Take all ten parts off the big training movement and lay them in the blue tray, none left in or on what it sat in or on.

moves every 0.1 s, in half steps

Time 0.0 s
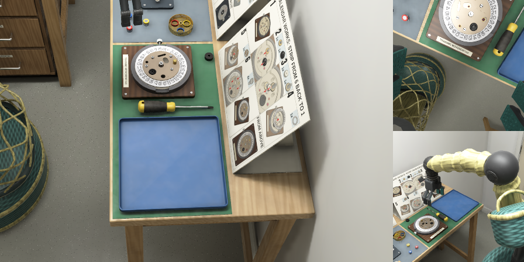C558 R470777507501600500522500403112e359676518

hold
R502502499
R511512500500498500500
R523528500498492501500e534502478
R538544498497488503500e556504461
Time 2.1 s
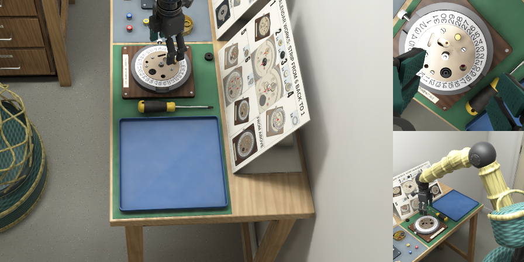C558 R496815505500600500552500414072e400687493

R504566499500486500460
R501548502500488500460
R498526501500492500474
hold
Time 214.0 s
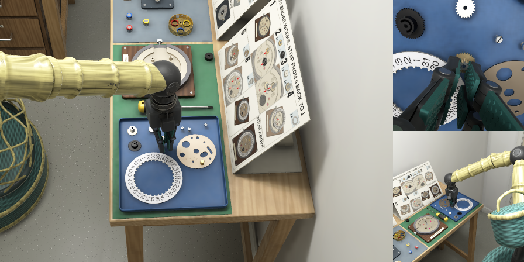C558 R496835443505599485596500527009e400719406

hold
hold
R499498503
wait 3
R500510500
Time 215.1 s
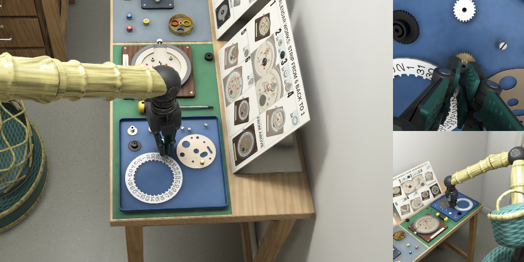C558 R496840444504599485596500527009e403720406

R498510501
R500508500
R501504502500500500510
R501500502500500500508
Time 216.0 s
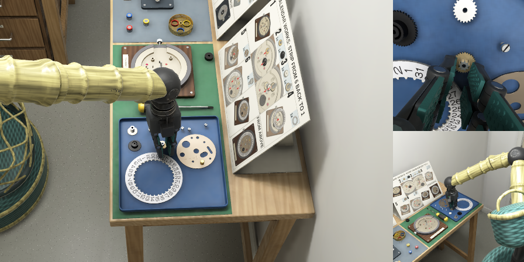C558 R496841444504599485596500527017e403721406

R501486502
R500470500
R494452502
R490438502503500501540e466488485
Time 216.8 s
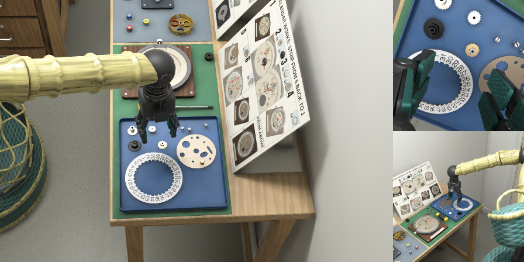C558 R490818443502600494596499527072e389717399

R475442501512500504540e460510468
R483460500508500503500e476504481
R492480501503500503500
R497494503
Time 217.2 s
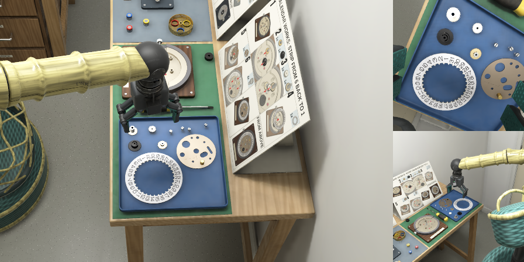C558 R487809443501600500596499528112e382718394

hold
hold
hold
hold
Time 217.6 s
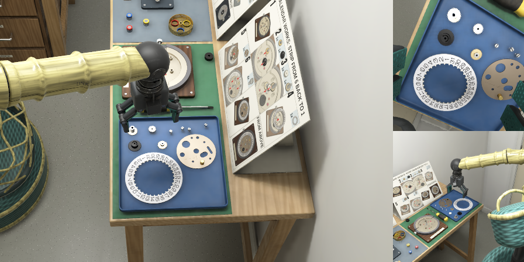C558 R486809443500600500596500528112e382718394

hold
hold
hold
hold
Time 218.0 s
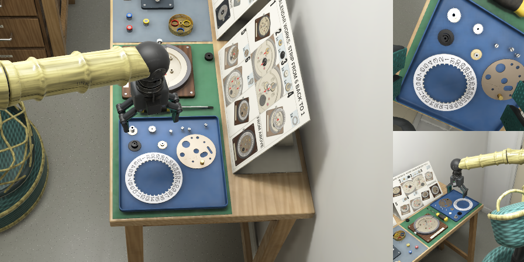C558 R486809443500600500596500528112e382718394

done
